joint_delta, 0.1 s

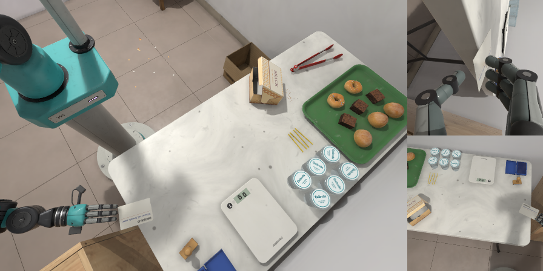R joints 43 84 98 -69 9 -96, 491 -56 747, 51 79 -34, 18 29 94, 26, tips 0 -21 122, 19 20 123, 0 20 123, -19 20 123. Camera 653 186 1439, -28 23 -93, 60 80 2

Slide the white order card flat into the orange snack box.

R474506477497500518501t500500500i500500500m500500500r500500500
